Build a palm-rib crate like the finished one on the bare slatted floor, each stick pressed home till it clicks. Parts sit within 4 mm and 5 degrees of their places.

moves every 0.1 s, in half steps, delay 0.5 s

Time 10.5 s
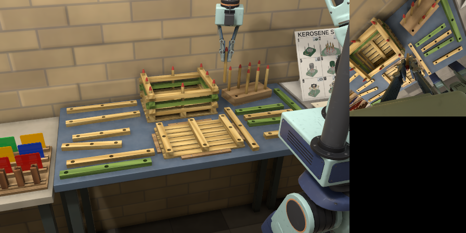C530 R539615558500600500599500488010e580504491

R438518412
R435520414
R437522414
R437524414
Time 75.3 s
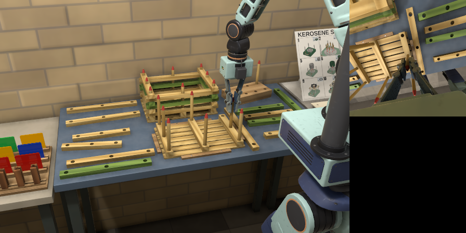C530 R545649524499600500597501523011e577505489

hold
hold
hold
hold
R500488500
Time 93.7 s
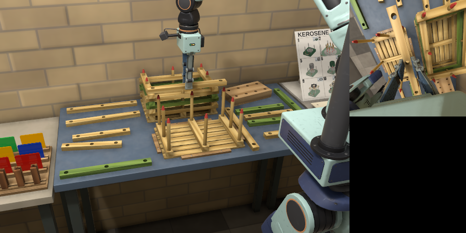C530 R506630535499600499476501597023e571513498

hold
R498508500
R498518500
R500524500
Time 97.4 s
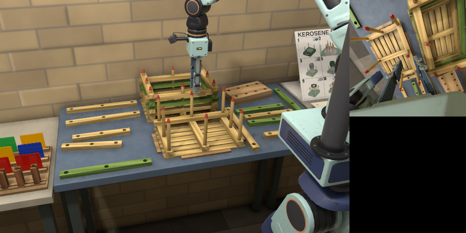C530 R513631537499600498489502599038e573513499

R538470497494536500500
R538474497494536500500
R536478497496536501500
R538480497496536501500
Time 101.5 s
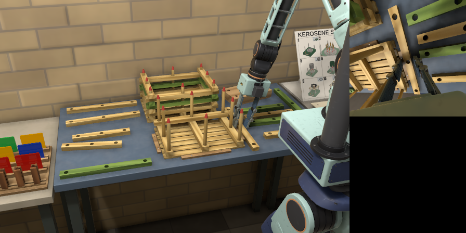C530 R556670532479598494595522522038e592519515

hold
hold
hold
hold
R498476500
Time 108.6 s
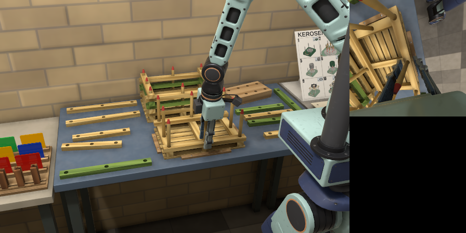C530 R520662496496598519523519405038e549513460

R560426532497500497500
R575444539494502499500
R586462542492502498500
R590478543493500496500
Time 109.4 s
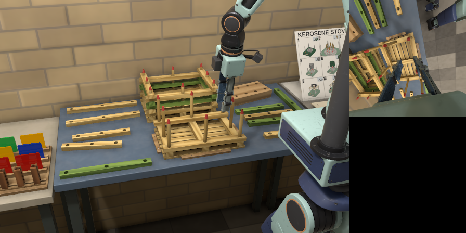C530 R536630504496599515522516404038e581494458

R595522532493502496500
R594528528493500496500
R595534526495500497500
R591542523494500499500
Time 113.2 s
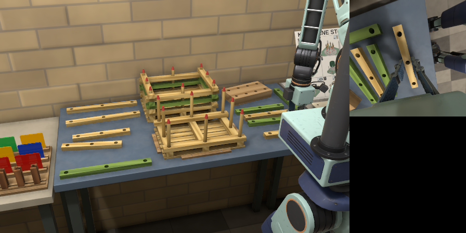C530 R601671523500600500522500402023e602514512

R444418492500478498500e499464405
R430426491500472500500
R418436492498468500500
R414448491498466500500
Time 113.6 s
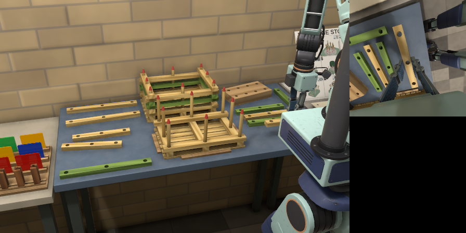C530 R600655523499600500523500403023e595502495

R408458489500464500500
R408466489500464502500
R408474489500464502500
R410480490500464502500
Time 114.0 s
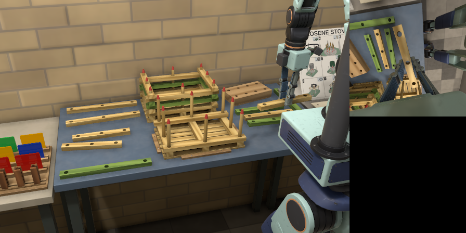C530 R588637521500600501538501408023e595493474

R410482488500464502500
R410484488500466500500
R410488490500466500500
R408492489500464502500
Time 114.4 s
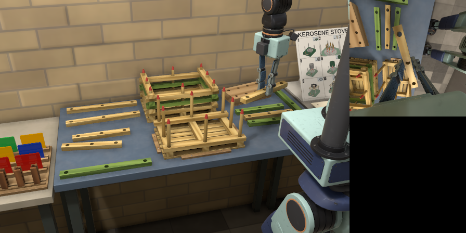C530 R568627519501600500561500421023e595492467

R410492490498464501500
R410492490500464502500
R408496487500464502500
R408496487500466502500
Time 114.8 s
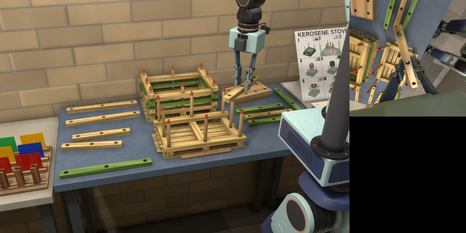C530 R548623517501600500580499441023e589493467

R412498490500466502500
R410502490500464502500
R410506490500464500500
R410510490502466500500
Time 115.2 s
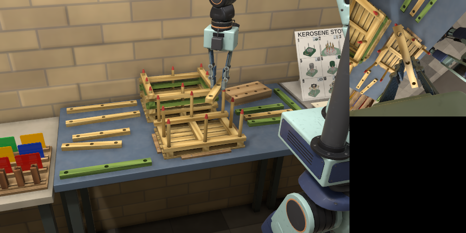C530 R530621515501600499592499462023e580496470

R412522488501466502500
R420534490500468502500
R444542494500478502500
R470542497500488502500
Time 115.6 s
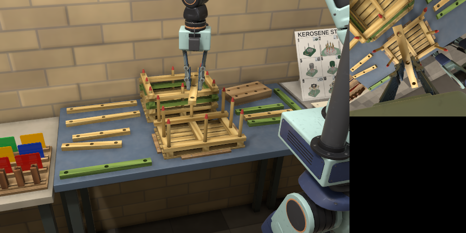C530 R508621512501600499600499492023e569502474

R490524498
R498506501
hold
hold
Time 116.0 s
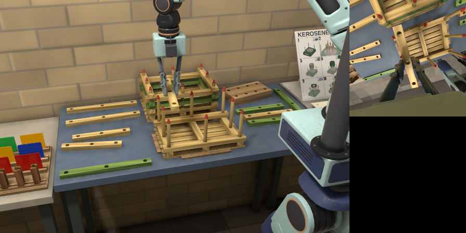C530 R489625510502600499598499518023e556512478

hold
R500510500
R499520498501500502500
R499526498
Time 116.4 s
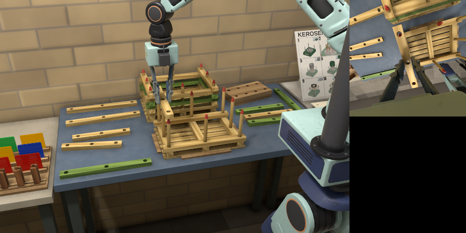C530 R484631510501600499597499523023e552516479

R500526500
R501536502
R500544500
R502556499
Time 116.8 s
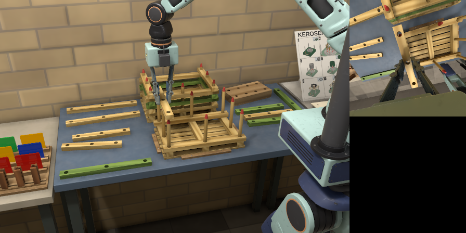C530 R484633510501600499597500523023e552516479

R503578497
R505592495
R505584495
R503570495
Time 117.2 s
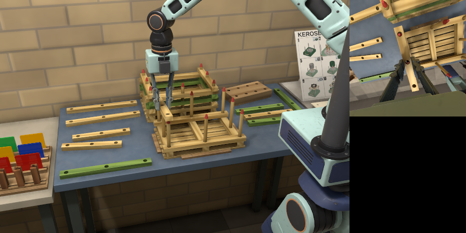C530 R484638510499600499597501523024e551518480

R503570495
R503558495
R505550495
R505540495
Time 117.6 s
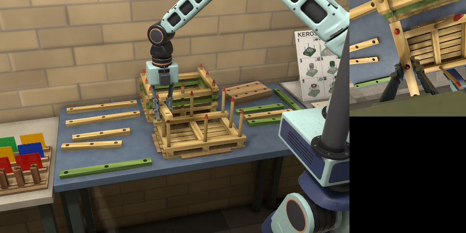C530 R484649510499600501597501523020e547523481

hold
hold
hold
R505518495
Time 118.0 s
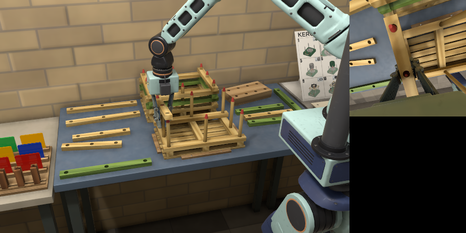C530 R484656510499600501597501523019e544527483

R505510495
R505502497
R505496497
R503494497
hold
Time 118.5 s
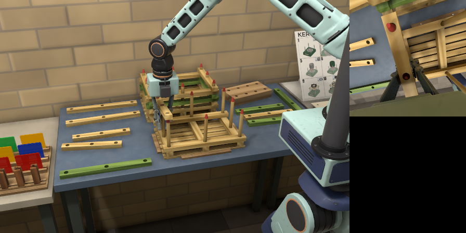C530 R484658510499600501597501523018e543528483

hold
R500496498499500498522
hold
R500496498
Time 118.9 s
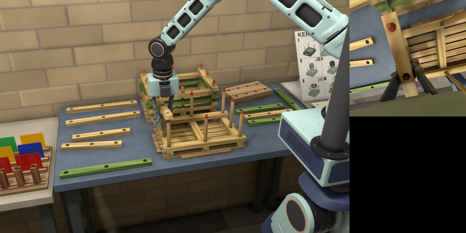C530 R484658510499600500597501524018e544528483

hold
hold
hold
hold
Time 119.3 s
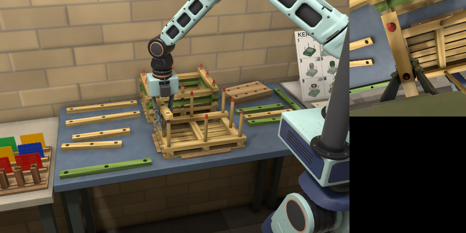C530 R484657510500600500597500523021e543528483

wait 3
R500484502496500499500
R499466504490500498500
R500456506488500499500
R501458504488500497500
R499456504488500497500
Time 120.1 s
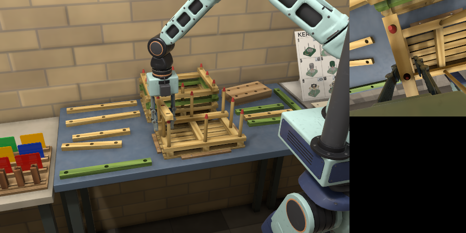C530 R484657510501600500597500523042e543528483

R497458505488500497500
R499460504486500497500
R501466504488500497500
R500480502
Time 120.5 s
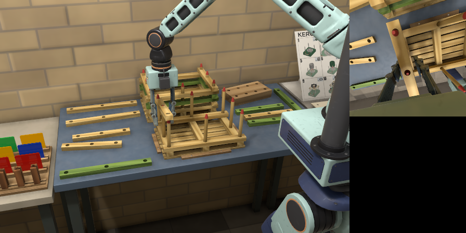C530 R484651510501600494597500523042e546526486

hold
R500500498
R500500500
hold
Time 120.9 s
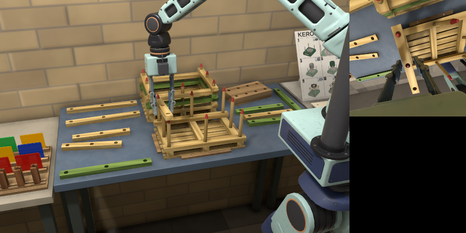C530 R484641511504599485597500524042e548525489

hold
R500500500500500500460
R500500500500500500460
R500500500500500500460
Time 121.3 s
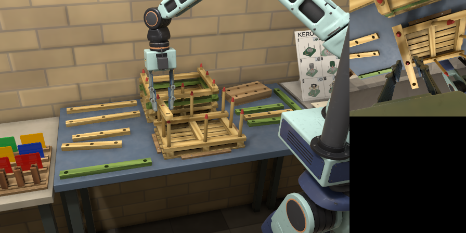C530 R484639511504598482597500523042e549525490

hold
hold
R500500500500500500467
hold
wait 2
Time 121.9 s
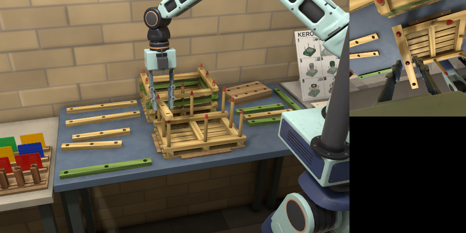C530 R484639511504598482597500523038e549525490

hold
R500496498504500501500
R501490496510500502500
R501486496512500501500
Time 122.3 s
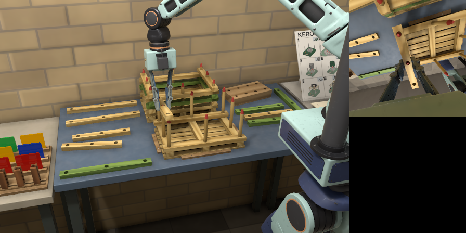C530 R484639511504598482597500523023e549525490

R501484496512500501500
R499486496510500502500
R500490494508500502500
R501490496
hold
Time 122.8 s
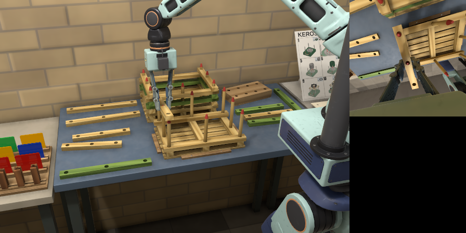C530 R484638511503599486597500524023e550524488

hold
hold
hold
R498498500
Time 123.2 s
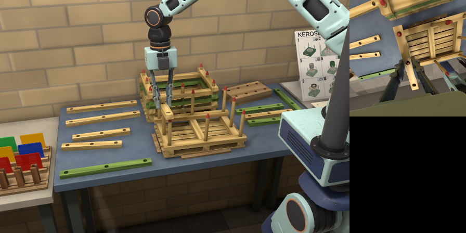C530 R484636510503600492597499523023e550520484

R498502500500500502500
R500504500
R500504500498500500500
R500504498498500500500
R500504498498500500500
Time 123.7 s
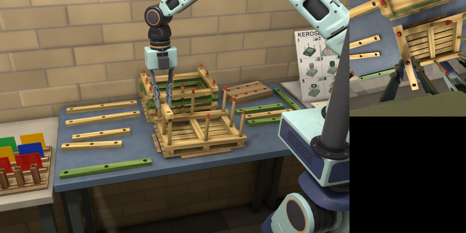C530 R484636510503600492597499523023e550520484

R500504498498498500500
R500504498496498499500
hold
hold
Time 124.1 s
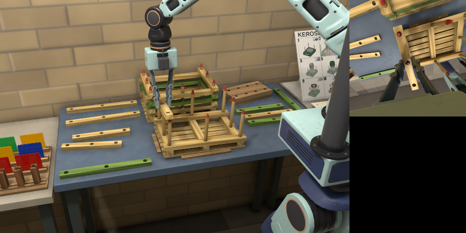C530 R484637510502600491597500523023e550521485

hold
hold
hold
R502498500
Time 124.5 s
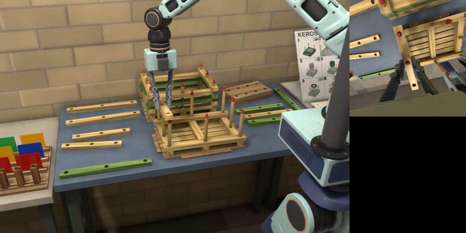C530 R484638511503599489597500524023e550522486

R501498504500500500500
R500498506
R500496508
R499494506504502501500
R500494502506502501500
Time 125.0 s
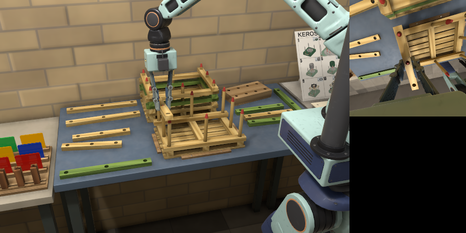C530 R484638511503599489597500524023e550522486

R500492500508500502500
R500492500508500502500
R500494500506500501500
hold
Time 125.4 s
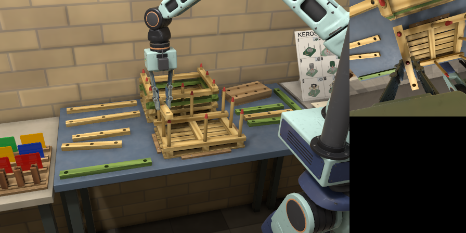C530 R484638512503599489597500524023e550523487

R500496500
hold
hold
R500500500
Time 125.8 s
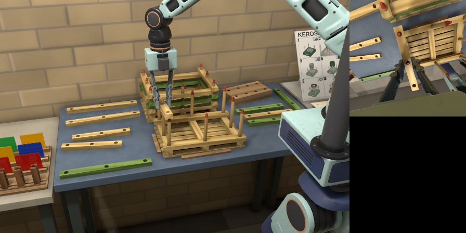C530 R484637512502600493597500523023e550521485

R500504500
R500504500
R500502502
R499500506
R498500508
R500498508
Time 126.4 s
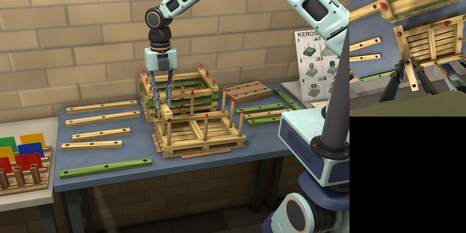C530 R484638512502600493597500523023e550521484

R500496508500500500500
R499494506498500500500
R499492506496500499500
R501494502
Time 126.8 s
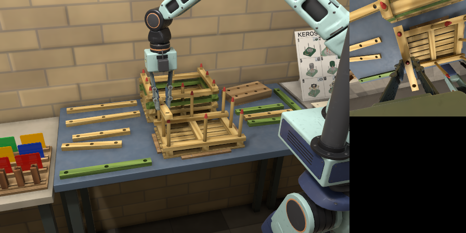C530 R484638512502600493597500523023e549522485

R502496499
R501498494
R502498492
hold
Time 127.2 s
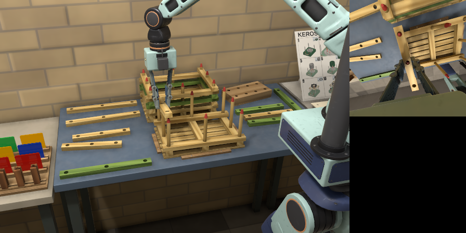C530 R483637513502600491597500524023e549522486

hold
hold
hold
hold
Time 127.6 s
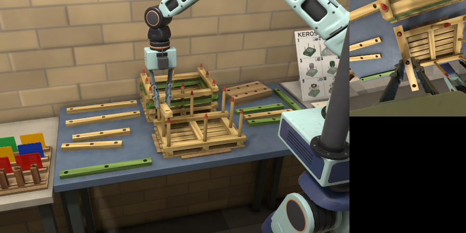C530 R484637513502600491597500524023e550522486

R503496497502500500500
R503496495506500501500
R501494494508500502500
R501494494506500501500
R501496494504500501500
R501496494
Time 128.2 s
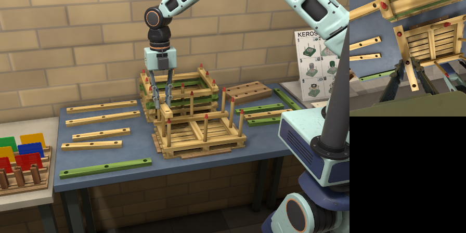C530 R484637512502600491597500524023e550522486

R502496492502500500500
R502496492
hold
hold
